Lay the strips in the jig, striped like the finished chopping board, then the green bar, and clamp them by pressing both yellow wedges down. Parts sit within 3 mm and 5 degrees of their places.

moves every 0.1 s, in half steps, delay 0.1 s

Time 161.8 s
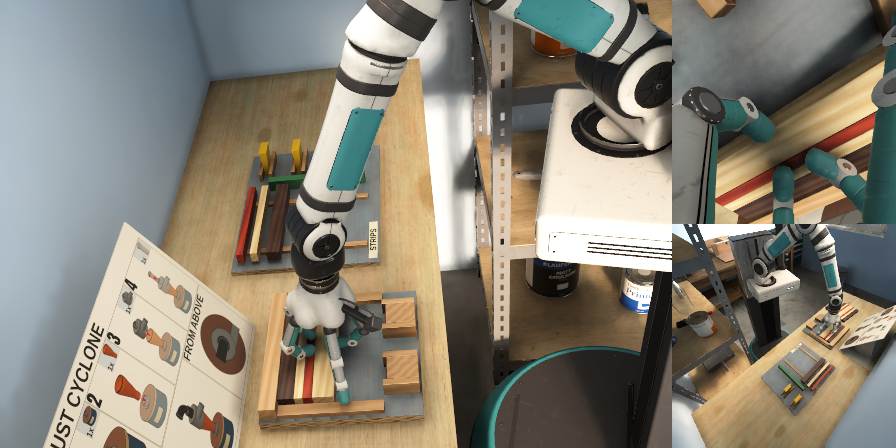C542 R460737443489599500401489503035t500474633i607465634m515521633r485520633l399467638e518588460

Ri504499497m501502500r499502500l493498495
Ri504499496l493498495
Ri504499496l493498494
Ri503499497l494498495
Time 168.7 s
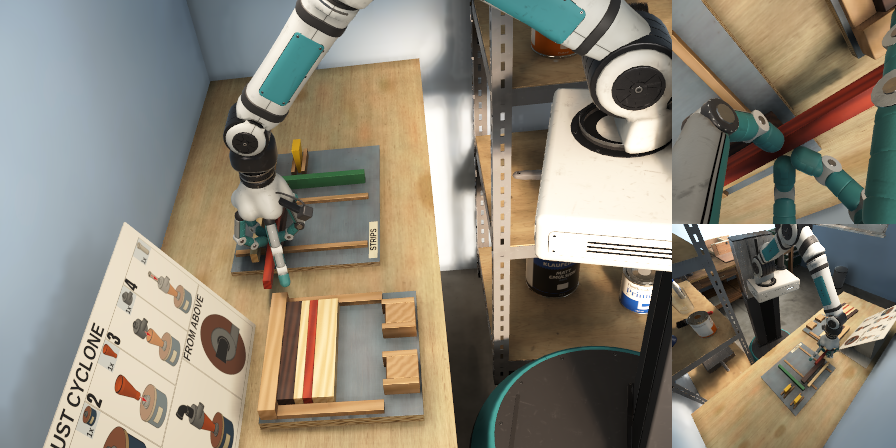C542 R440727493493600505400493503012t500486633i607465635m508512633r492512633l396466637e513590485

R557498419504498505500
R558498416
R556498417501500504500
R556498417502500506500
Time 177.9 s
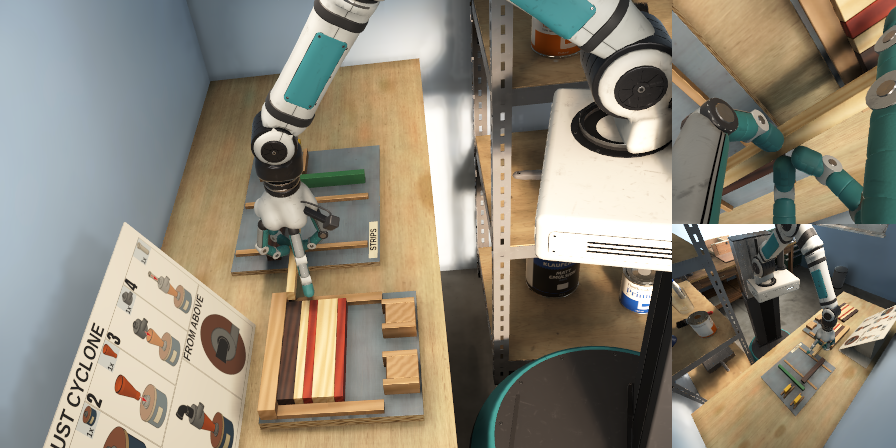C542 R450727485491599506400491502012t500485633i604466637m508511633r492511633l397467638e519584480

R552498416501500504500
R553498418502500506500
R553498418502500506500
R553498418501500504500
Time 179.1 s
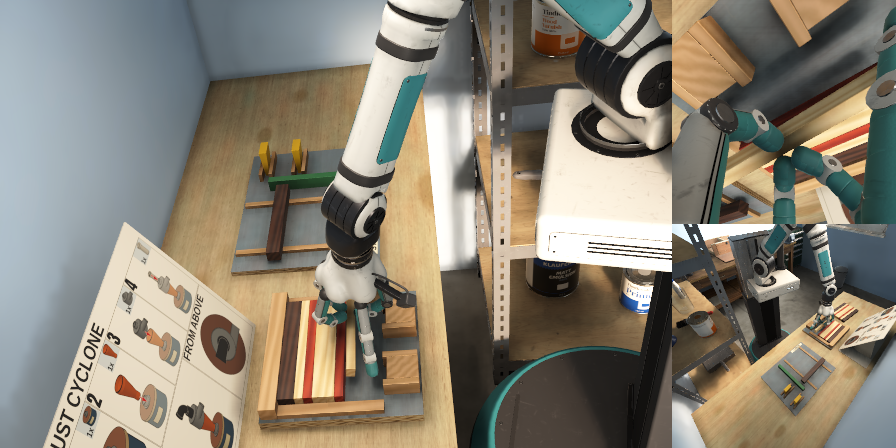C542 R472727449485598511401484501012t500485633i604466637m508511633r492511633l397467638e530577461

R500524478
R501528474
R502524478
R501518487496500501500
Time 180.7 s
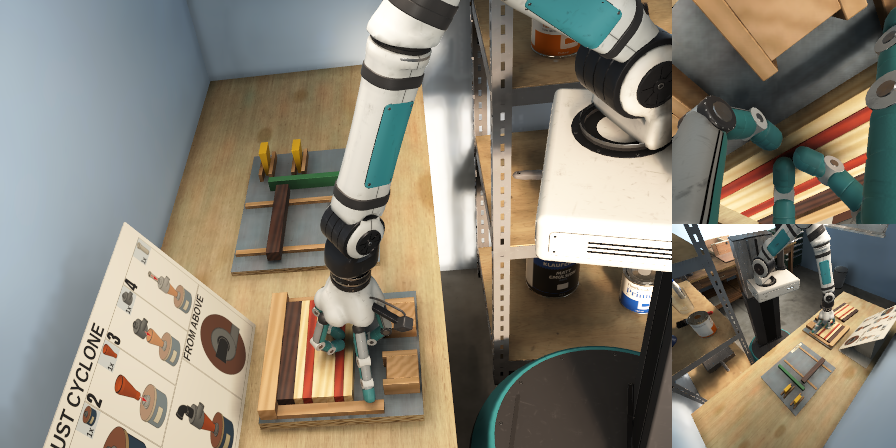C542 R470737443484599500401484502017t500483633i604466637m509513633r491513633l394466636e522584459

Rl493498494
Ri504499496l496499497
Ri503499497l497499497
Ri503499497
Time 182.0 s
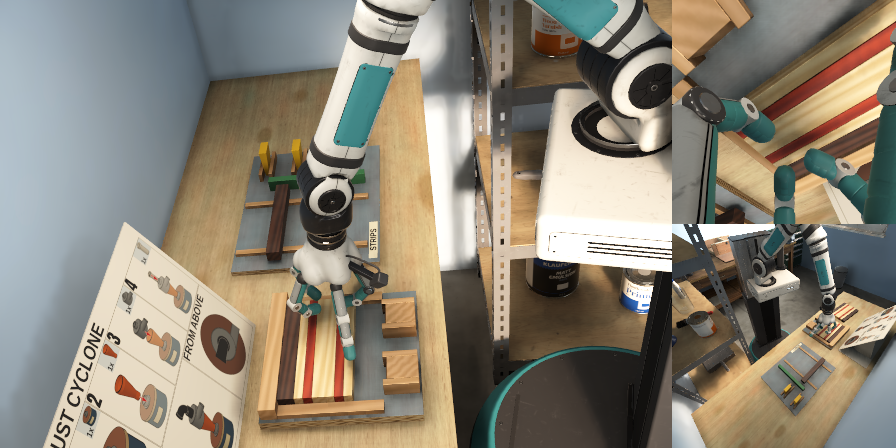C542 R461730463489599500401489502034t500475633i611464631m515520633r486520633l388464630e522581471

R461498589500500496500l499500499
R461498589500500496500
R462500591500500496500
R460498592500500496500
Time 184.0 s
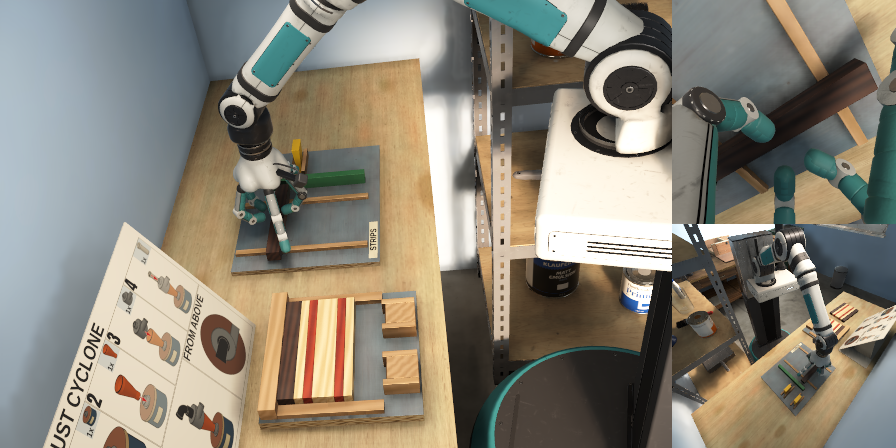C542 R435733523500600500400500503034t500475633i611464631m515520633r486521633l387464629e508602501

R504524516
R503516507
R503508501
hold
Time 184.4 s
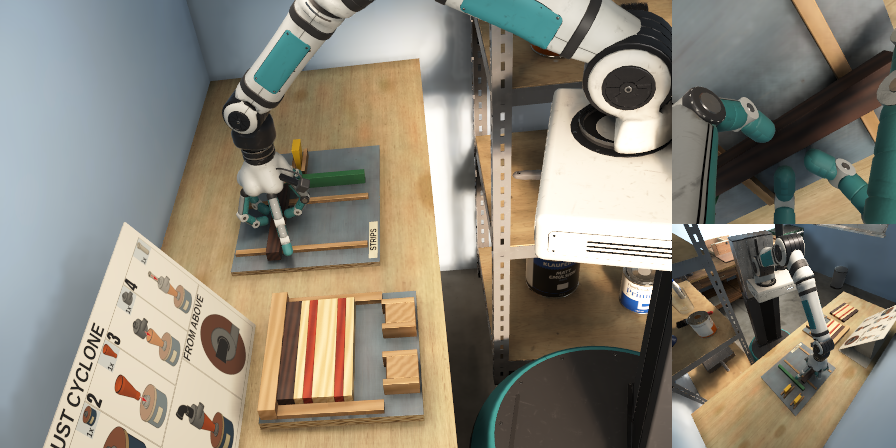C542 R435738526500600500400500503034t500475633i611464631m515520633r486521633l387464629e506605504

R503498501
Rt500502500i501499498m498498500r501498500
Rt500506500m497496500r503495500
Rm497496500
Rt500505499m497496499r503495499
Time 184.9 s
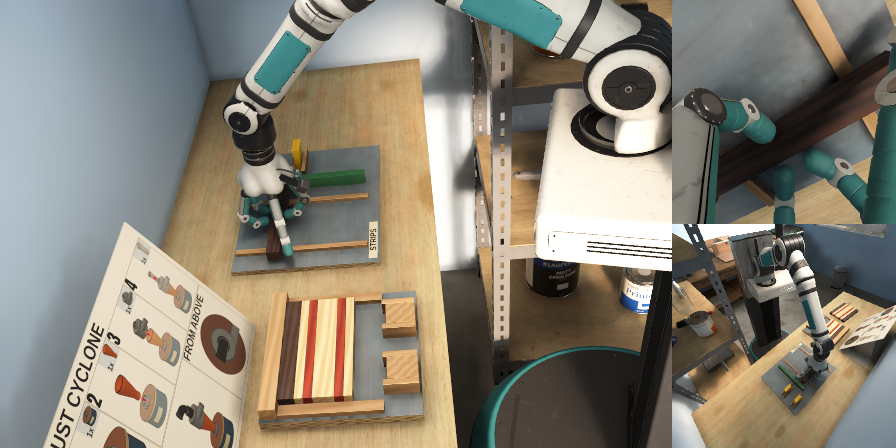C542 R435738526500600500400500503030t500477633i610464632m513518633r487519633l387464629e506606504

Rt500501499m499499499r501499499
Rt500502498i503499498m499498498r501498498l503501502
Ri501500499l505501504
Rl506502505
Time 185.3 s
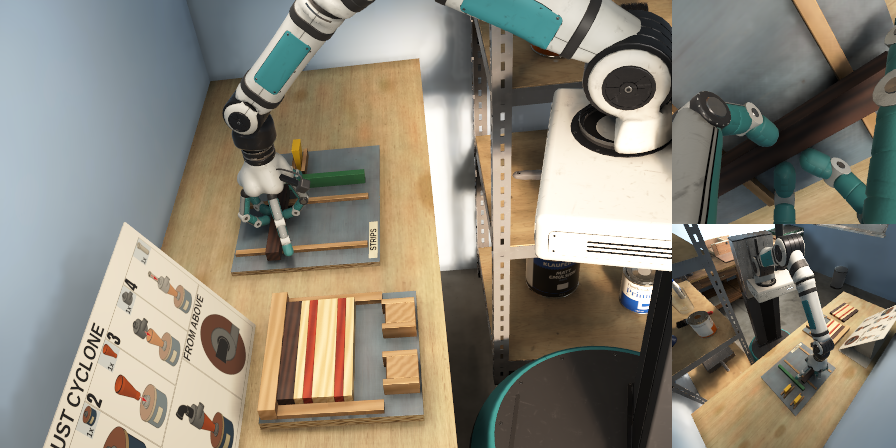C542 R435738526500600500400500503026t500479633i610464632m512517633r488517633l389464630e506606504

Ri498501502
Ri496502504l504501503
Rl504501503
Ri499500501
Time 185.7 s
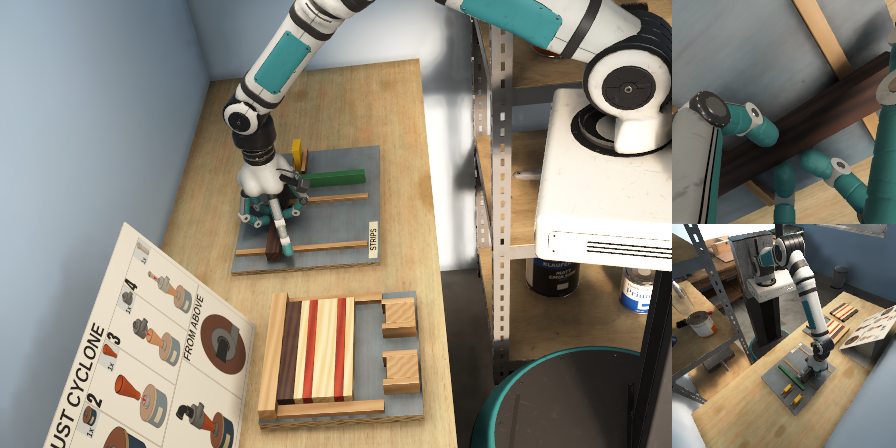C542 R435738526500600500400500503026t500479633i608465634m512517633r488517633l394466634e506606504

hold
R502494499
R502470499m499497498r501497498l502501501
R504444494l502501502
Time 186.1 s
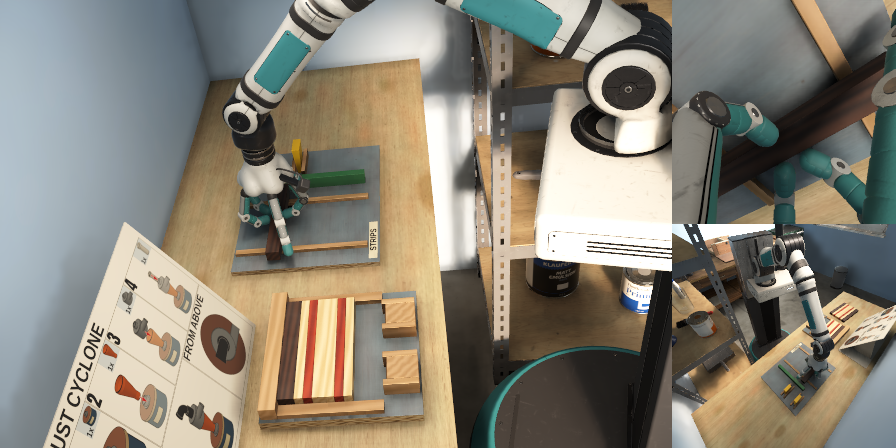C542 R435737526500600500400500503026t500479633i607465634m512517633r488517633l396466636e506605504

R518442470501500504500
R535458440i499500500
R546478419503500503500
R552492410504500505500
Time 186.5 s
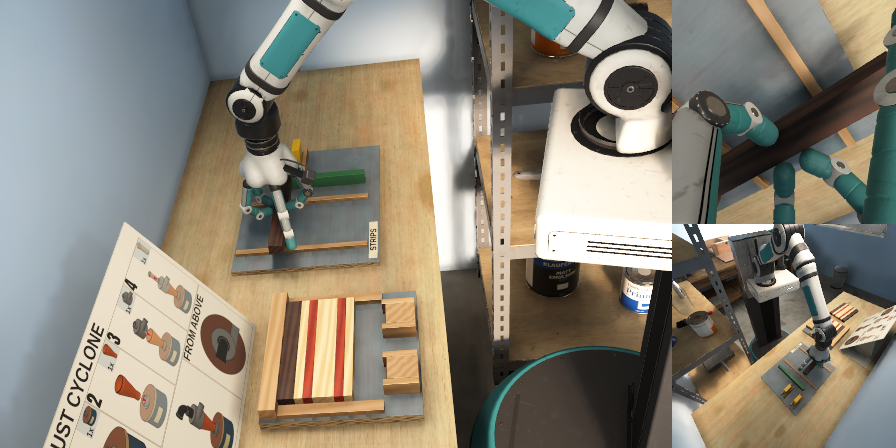C542 R440727516498600501400498504026t500479633i606465635m512517633r488517633l398467638e512595499

R553498408504498505500i496502503m500498499l501500500
R553498408502498506500
R553498408501500504500
R553498408503500503500
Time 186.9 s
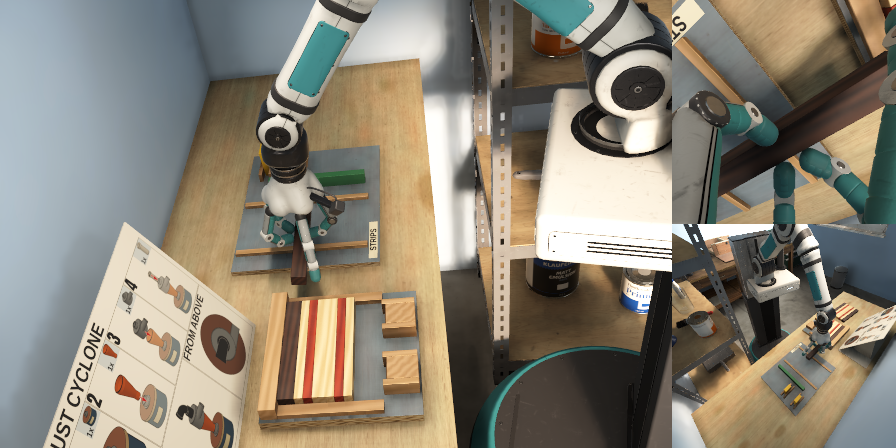C542 R451727495494600504400494503026t500479633i603467637m512517633r488517633l399467638e518585488

R553498408504498505500
R553498408502498506500
R553498408501500504500
R553498408503500503500
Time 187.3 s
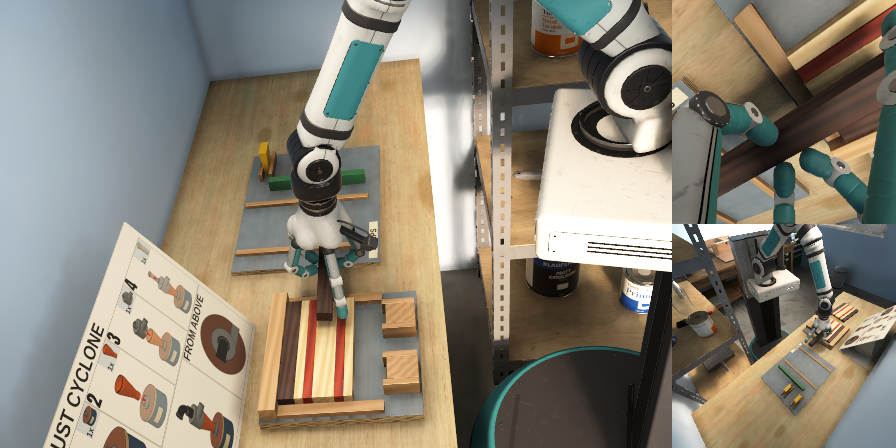C542 R464727472490599508401490502026t500479633i602467638m512517633r488517633l399467638e525579474

R553498408504500505500
R552498410502500506500
R545498426
R533498445501500502500t500503498r500498499
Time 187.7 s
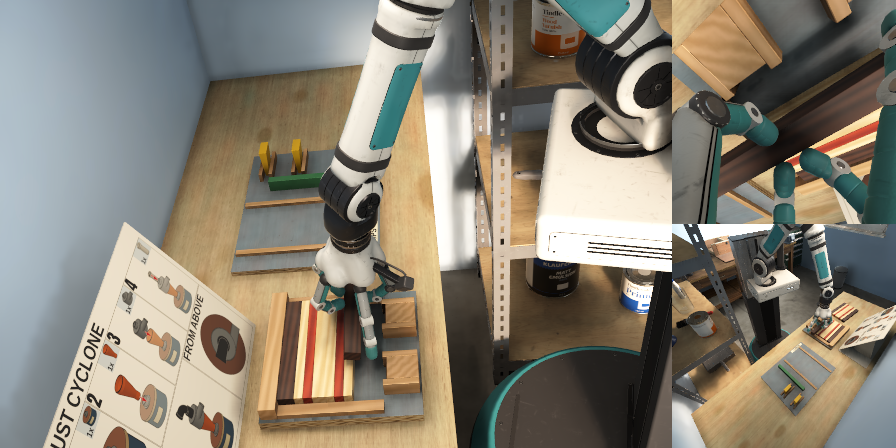C542 R473727454487599510401487501026t500479633i602467638m512517633r488517633l399467638e529577465

R517498472
R506498493
hold
hold
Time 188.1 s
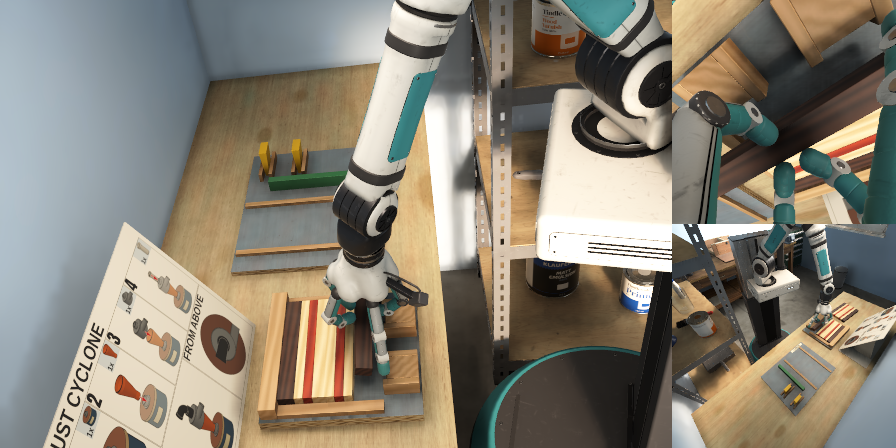C542 R476727449486598511401486501026t500479633i602467638m512517633r488517633l399467638e531576461

R500510489
R500524477
R501528474
R500526478
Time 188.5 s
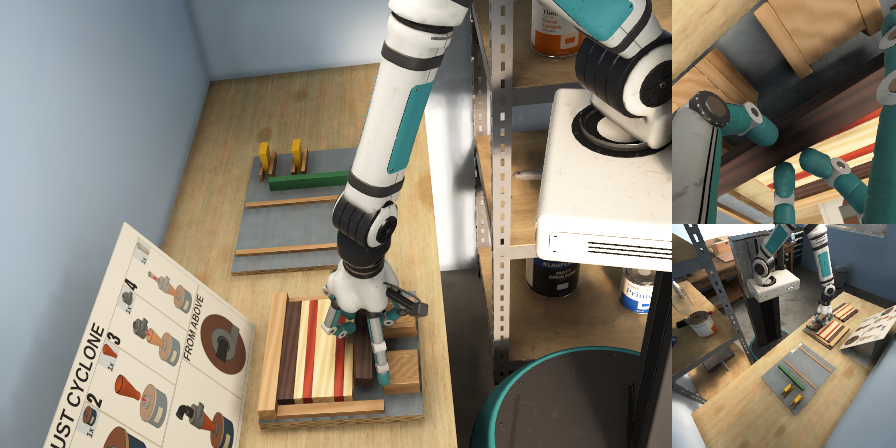C542 R476731445486598511401486501026t500479633i602467638m512517633r488517633l399467638e529578458

R501520487496500501500
R500514494494500500500
R500510500491500499500
R497510503489500500500
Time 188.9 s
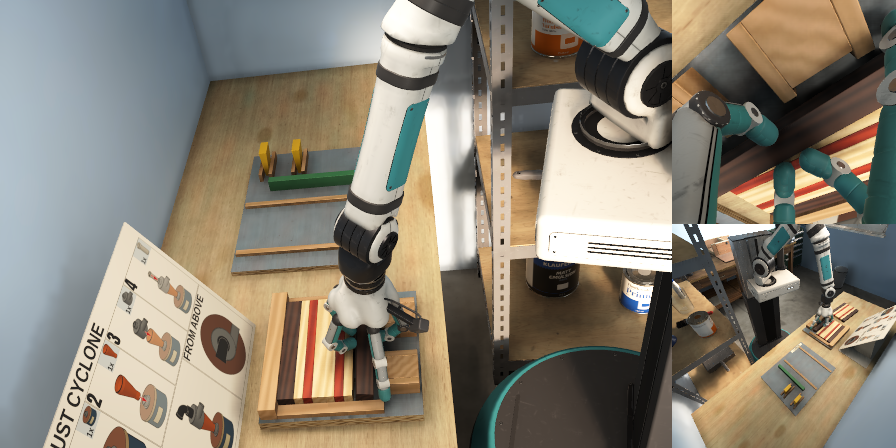C542 R476735442486599508401486502026t500479633i602467638m512517633r488517633l399467638e526582456

R498508505488500502500
R496506506490500502500r499498499
R497502503t500501500m500499500r500499500
R498500501t500499500m500501500r500501500
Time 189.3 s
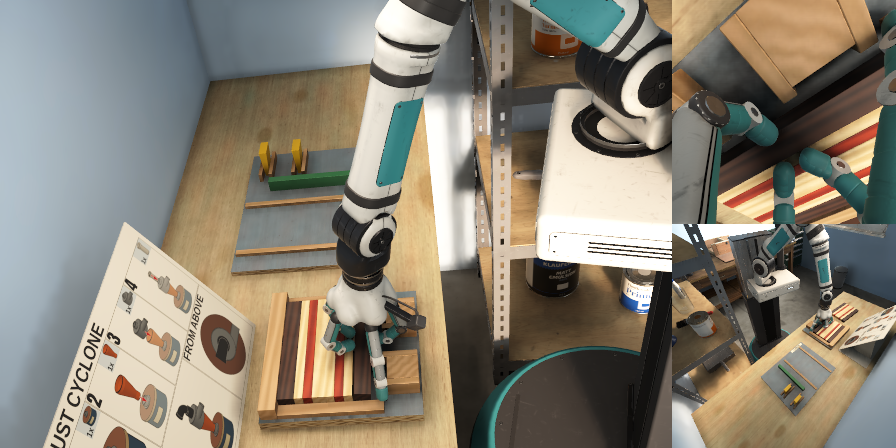C542 R475737443486599501401486503026t500479633i602467638m512517633r488517633l399467638e524583458

Rr500501500
Rt500498500i501500499m501502500r499502500l499500499
Rt500498500m502502500r498502500
Rt500498500i504498497m502502500r498502500l495498497
Ri507497495l494498496
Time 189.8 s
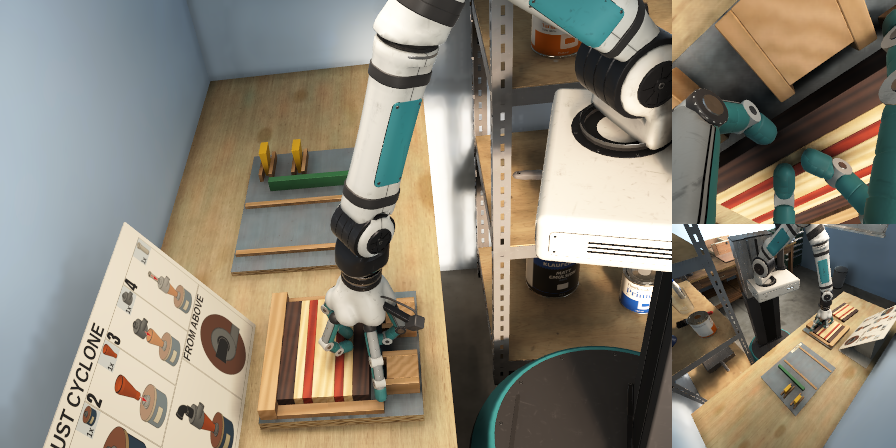C542 R474737443486599500401486503030t500477633i602467637m513518633r487518633l398467637e524583458

Ri508497494l493498495
R498498501t500500499i506498495l494498495
R496498501
Ri502500498l497499497
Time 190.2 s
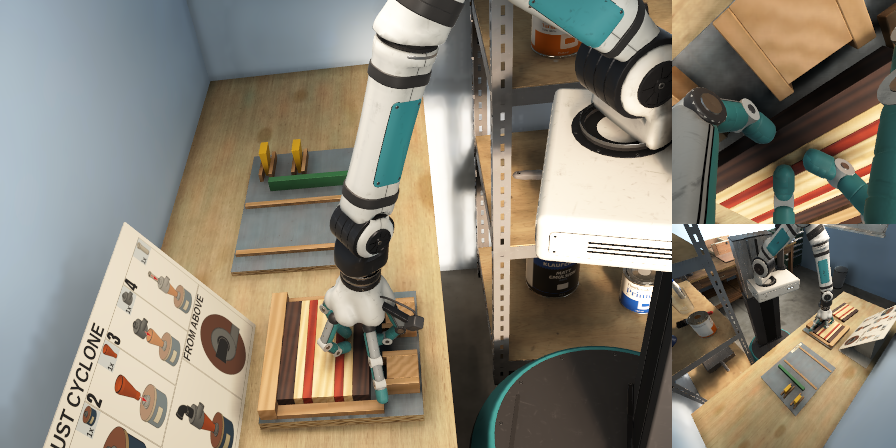C542 R474737443486599500401486503032t500476633i611464631m514519633r486519633l390464632e524583458

R505498502
Ri502499498
Ri504499497
Rl499500499
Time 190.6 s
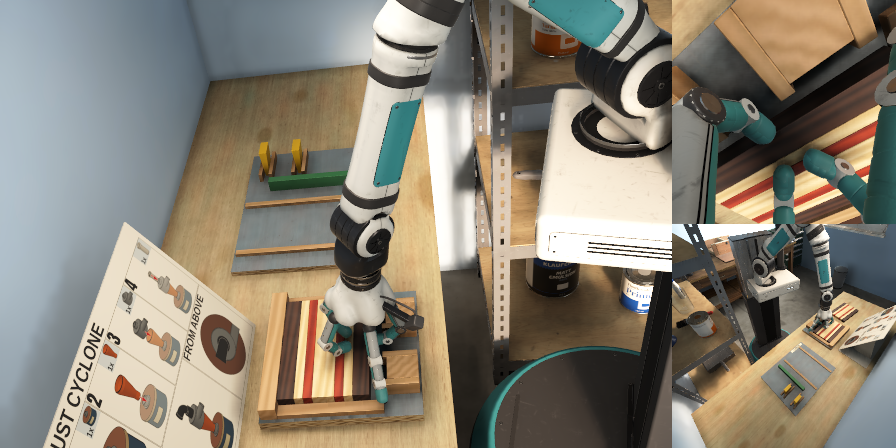C542 R474738443486599500401486503032t500476632i611464631m514519633r486519633l388464630e523583458

Ri501499498
R503494501t500502500m499499500r501498500
R502476510500496500500r501499500
R500458523500492500500t500503498i499501501m498497498r502497498l501500502
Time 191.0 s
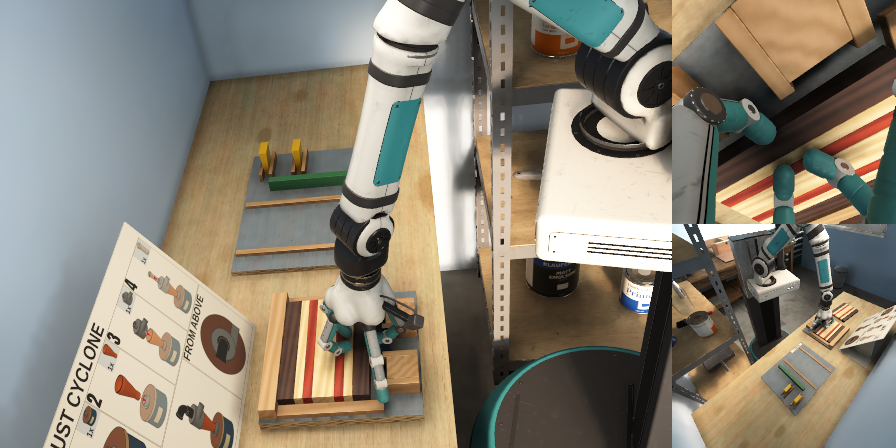C542 R474737443486599501401486502031t500477632i612463629m514519633r486519633l387464629e524583458

R494466553502480499500t500501500i501500500m499499500r501499500l500499500
R492486580501468497500m499499500r501499500
R490498592503464497500t500504498i498501502m497496498r503496498l503501503
R488498594503464497500t500500501i499500501m500499500r501499500l499500500
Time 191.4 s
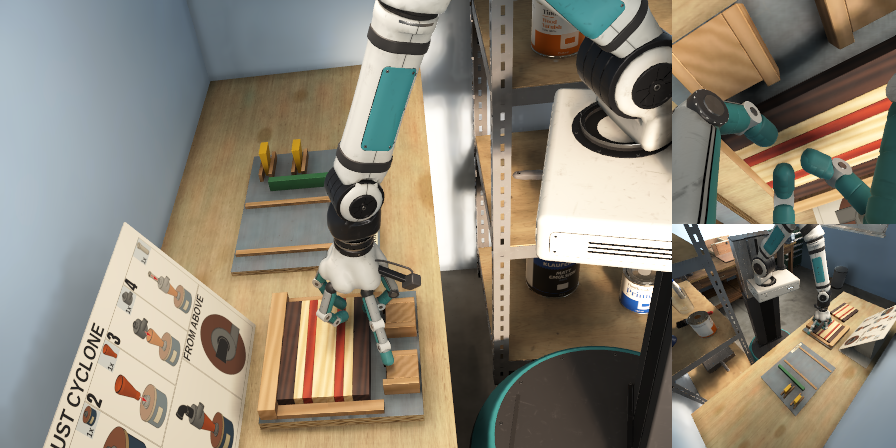C542 R472731459488599499403488481026t500479632i613463629m512517632r488517632l388463630e526579469

R490498593503462497500t500501500m499499500r501499500
R490498593504462499500t500504498i497501503m498497498r502497498l502501502
R490498593504462499500t500500501i500500499m500500501r500500501l500500499
R491498595504462499500r499501501
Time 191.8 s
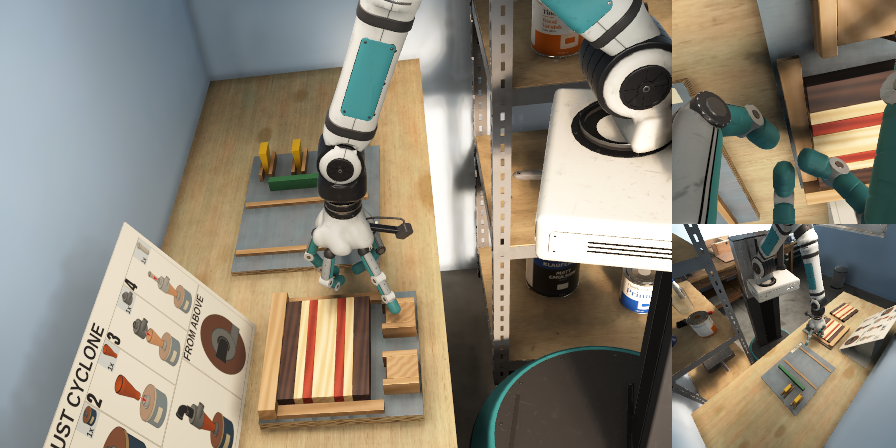C542 R470731477490599497410490457020t500482631i611464631m511515631r490514631l389464631e524579478

R489498596504462499500t500498502m501502502l497499497
R490498593503462497500i504499496l498499498
R490498593503462497500i504499496
R490500593506464498500l496499496
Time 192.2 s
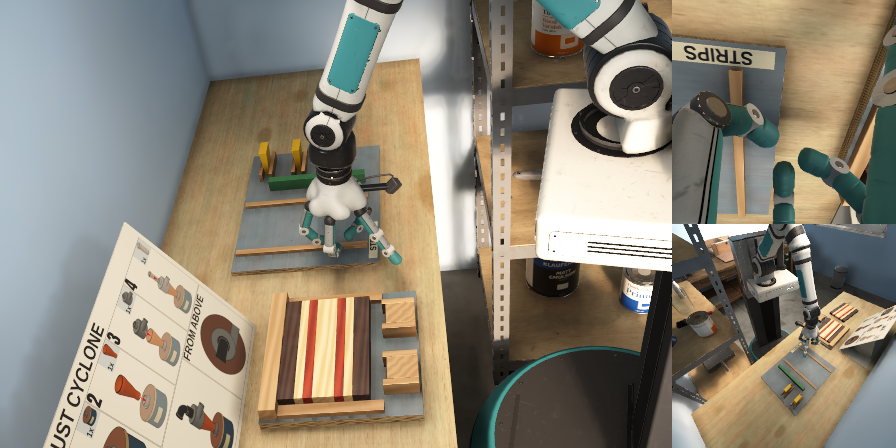C542 R467731500493600496429492430024t500480633i609464632m511516633r488516632l391464632e523581492

R490500593506464498500
R488498594504462499500
R488498594504462499500
R490498593504464499500
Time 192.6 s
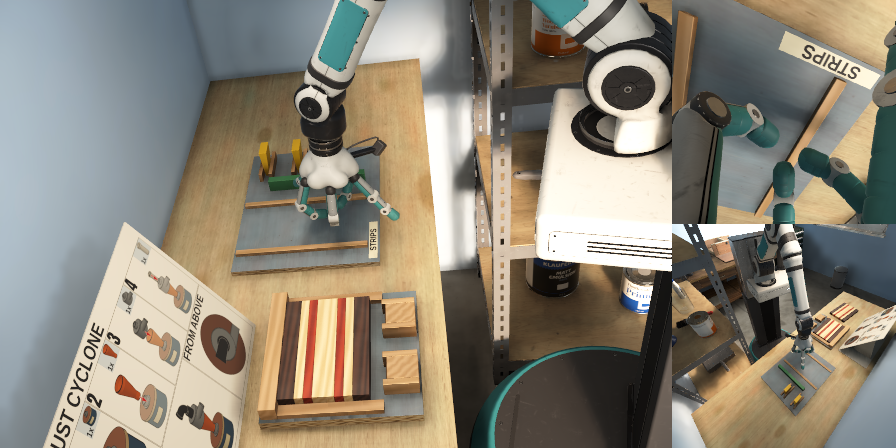C542 R464731519495600497448495415024t500480633i609464632m511516633r488516632l390464632e522584500

R490498593503464497500
R490498593503464497500
R490498592504464499500
R491498589504464499500
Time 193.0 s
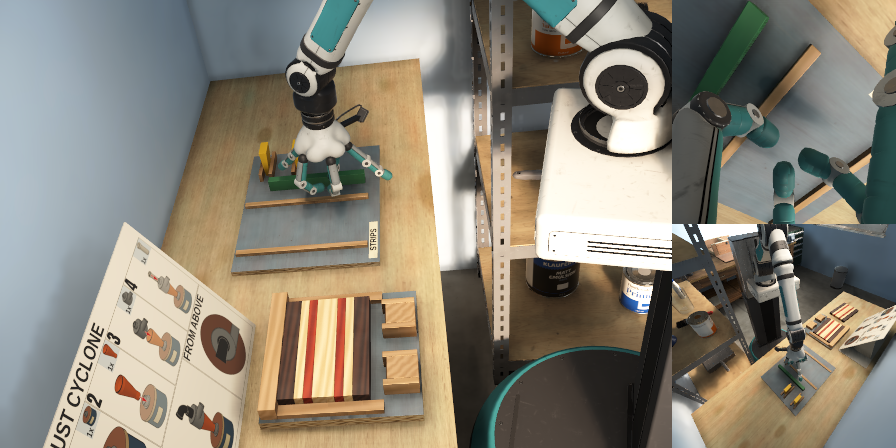C542 R462731540498600498474497403024t500480633i609464632m511516633r488516632l390464632e521589510

R491498578504470499500
R493500560504476499500
R497498533502486499500
hold
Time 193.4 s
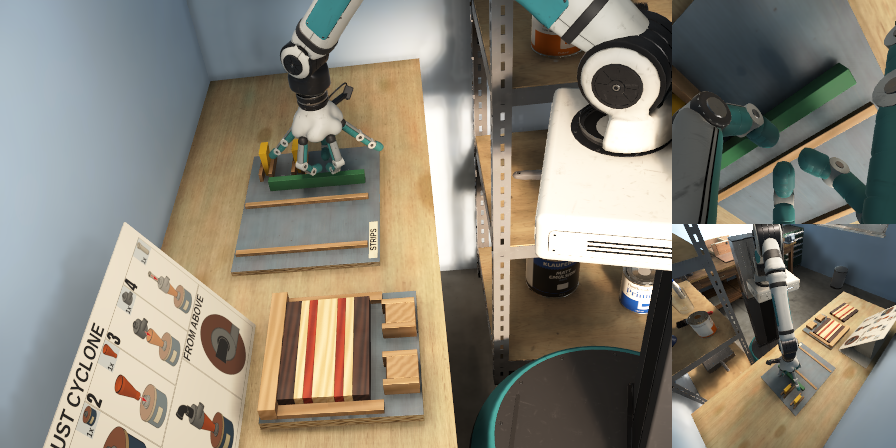C542 R460731555500600499495499400024t500480633i609464632m511516633r488516632l390464632e520595518

hold
hold
hold
hold
R502500499
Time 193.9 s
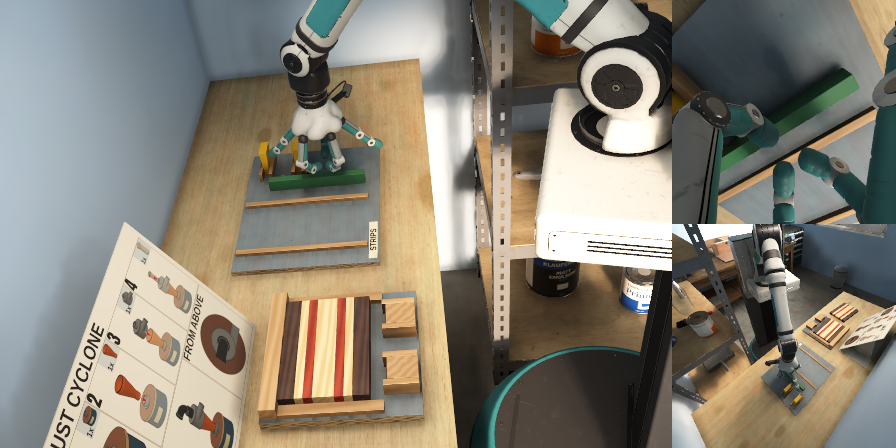C542 R460731556500600500496500400024t500480633i609464632m511516633r488516632l390464632e520595518

R501500497
hold
R502498499
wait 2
R491510499
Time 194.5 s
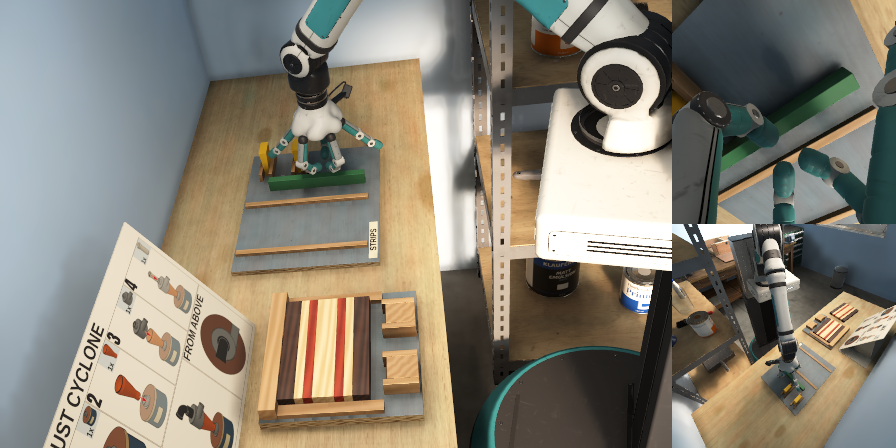C542 R460731555500600500496500400024t500480633i609464632m511516633r488516632l390464632e520595518

R478522500
R474526499
R476526498500498500500
R485522499
